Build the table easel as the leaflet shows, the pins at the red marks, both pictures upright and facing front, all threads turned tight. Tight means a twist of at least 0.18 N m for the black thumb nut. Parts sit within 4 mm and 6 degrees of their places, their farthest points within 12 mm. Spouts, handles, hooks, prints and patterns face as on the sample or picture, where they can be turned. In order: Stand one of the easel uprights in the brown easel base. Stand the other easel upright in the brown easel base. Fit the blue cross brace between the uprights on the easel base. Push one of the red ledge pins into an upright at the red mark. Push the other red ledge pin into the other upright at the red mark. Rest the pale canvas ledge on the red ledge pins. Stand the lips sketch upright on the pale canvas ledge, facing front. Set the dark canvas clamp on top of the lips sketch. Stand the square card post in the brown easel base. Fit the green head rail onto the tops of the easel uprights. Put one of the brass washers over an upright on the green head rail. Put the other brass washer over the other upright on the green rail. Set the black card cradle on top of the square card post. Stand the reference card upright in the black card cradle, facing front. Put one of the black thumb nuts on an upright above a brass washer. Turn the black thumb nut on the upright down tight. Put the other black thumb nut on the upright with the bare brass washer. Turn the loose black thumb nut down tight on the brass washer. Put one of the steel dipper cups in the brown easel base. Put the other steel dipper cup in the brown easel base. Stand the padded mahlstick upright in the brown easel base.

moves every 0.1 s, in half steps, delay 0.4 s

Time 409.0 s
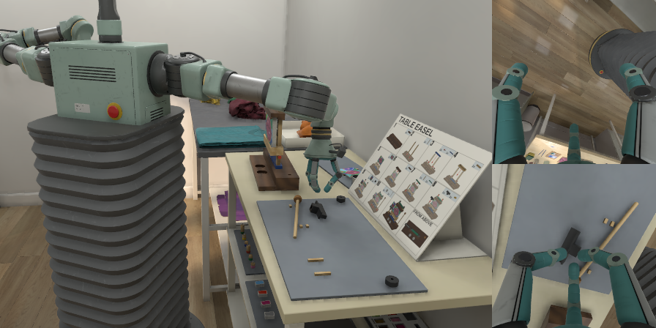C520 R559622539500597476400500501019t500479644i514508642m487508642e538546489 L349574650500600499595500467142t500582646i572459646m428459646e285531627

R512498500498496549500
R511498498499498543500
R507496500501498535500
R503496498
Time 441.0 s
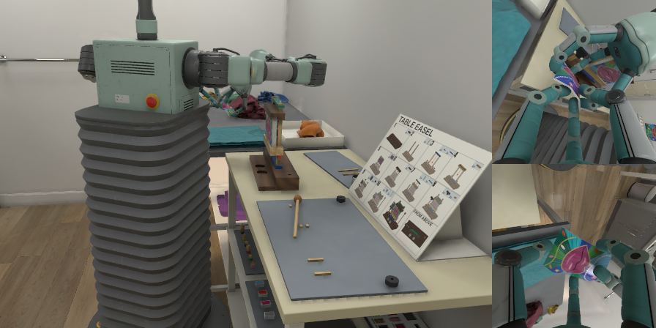C520 R482591680445582517423442526077t500454646i541523647m459523646e558545614 L473586680579556474552417480013t500515646i511493647m488493647e358568691

Rt500505499i493496499m508496499 Lt500496499i495503497m505503497
hold
Rt500502500i495498500m504498500 Lt500499500i498500499m502501499
Rt500501500i497499500m502499500 Lt500498499i495502497m506503497
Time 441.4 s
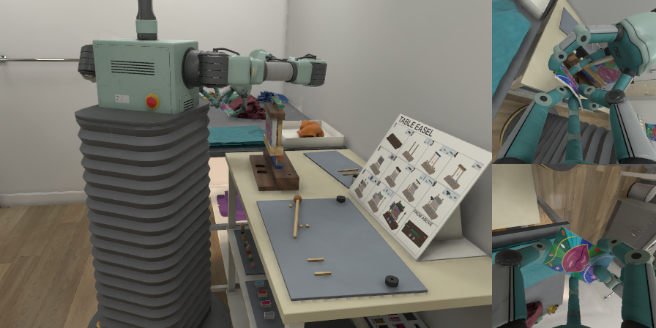C520 R482591680445582517423442526080t500453647i542524647m457524646e558545614 L473586680579556474552417480006t500516646i506496647m492495647e358568691

Rt500499500i498500500m501500500
Ri498500500
Ri499500500m501500500
Rt500503500i496498500m504498500
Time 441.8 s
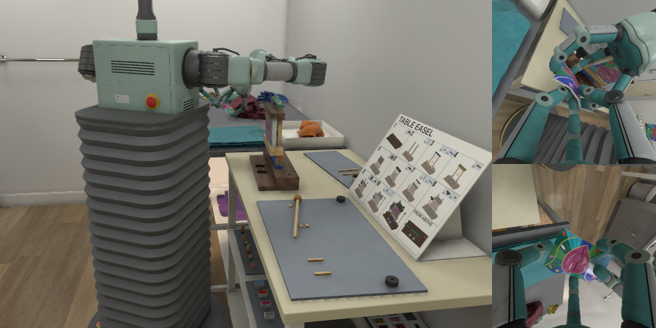C520 R482591680445582517423442526077t500455646i541523646m459523646e558545614 L473586680579556474552417480003t500515646i506498647m493496647e358568691

Rt500505500i493496500m507496500
hold
hold
Rt500501500i496498500m503498500
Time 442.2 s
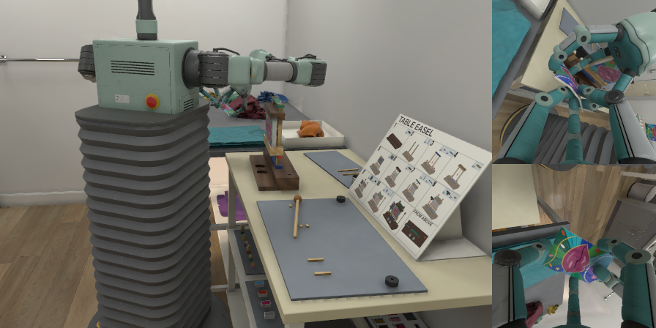C520 R482591680445582517423442526080t500453646i542524646m457524646e558545614 L473586680579556474552417480003t500515646i506498646m493496647e358568691

Ri499500500m501500500
Rt500499500i501501500m499501500
Rt500498500i502501500m498501500
Rt500497500i503502500m498502500
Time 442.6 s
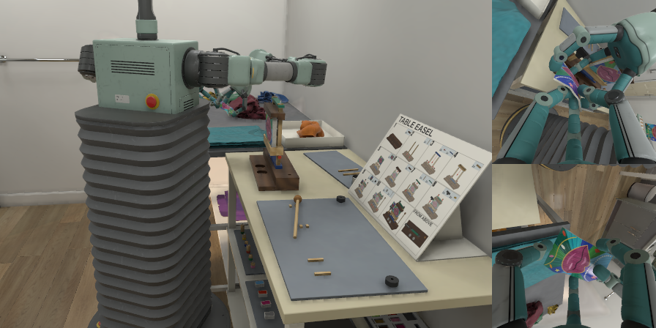C520 R482591680445582517423442526076t500455647i541523647m459523647e558545614 L473586680579556474552417480003t500515646i506498646m493496647e358568691

Rt500496500i503502500m497502500
Rt500493500i504503500m496503500
hold
hold
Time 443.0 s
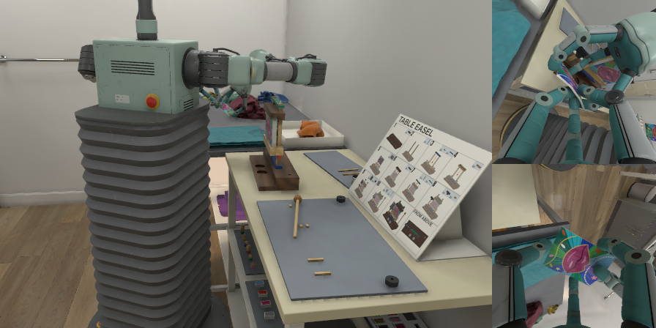C520 R482591680445582517423442526081t500453647i543524647m457524647e558545614 L473586680579556474552417480003t500515646i506498646m493497647e358568691

hold
hold
hold
R508486495
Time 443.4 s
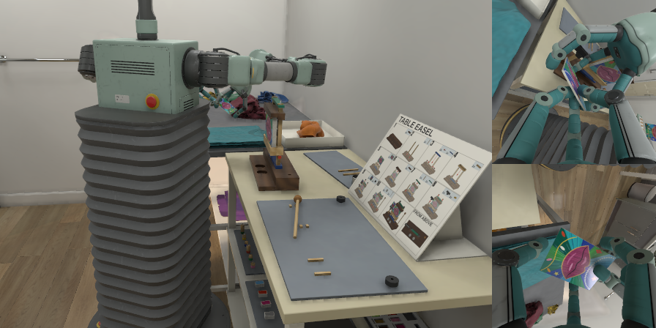C520 R482591680445582517423442526091t500447647i547526647m453526647e558545614 L473586680579556474552417480002t500514646i506498646m493497647e358568691

R522474491
R554458480
R580448473503502501500 L498494497
R598426468516510499500 L494484494
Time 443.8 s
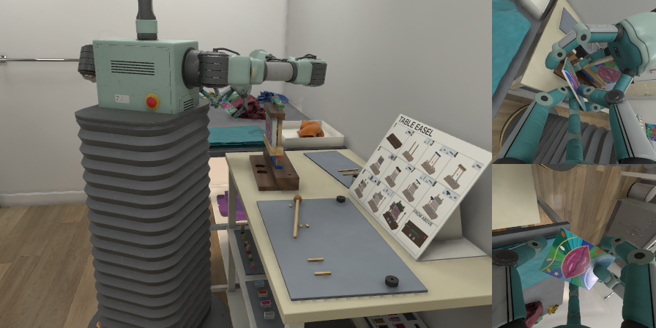C520 R482591680445582517423442526093t500446647i547527647m453527647e558545614 L473586680579556474552417480002t500514646i506498646m493497647e358568691

R604406467531522497500 L487466491
R600384467551532494500 L477434486
R594374469562538494500 L467404481
R585374470572536494500 L458382479
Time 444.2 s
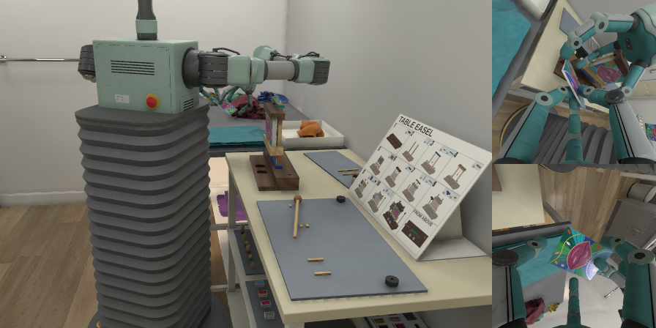C520 R489586678445582518423442526093t500446647i547527647m453527647e561543609 L473586681579556474552417480002t500514646i506498646m493497647e358568691

R578378470579534495500 L457376477
R572386468584528494500 L459386481
R566392465588524494500 L466404484
R558400461591516490500 L475430487
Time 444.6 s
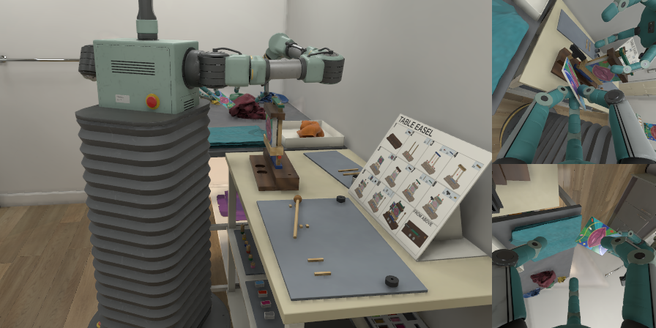C520 R506570673452576544425438523093t500446647i547527647m453527647e568538587 L470577679579556474552417480002t500514646i506498646m493497647e356563692

R550406456593508486500 L483452492
R538416452588500482500 L490474495
R530426450584492480500e471506409 L493486497e502496499
R522436448579486476500e478512431
